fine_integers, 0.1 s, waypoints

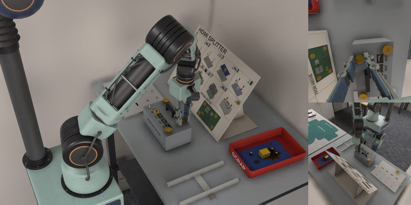R 458 182 960, 1 2 -100, -98 -19 -1, 24. Base. Camera -137 -770 1970, 34 69 -64, 89 -45 0
45777,18247,96025,-24057,19942,113,2412,0,0,0

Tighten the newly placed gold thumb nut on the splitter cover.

45803,18292,96019,-15322,27334,79,1400,5,-11,-2
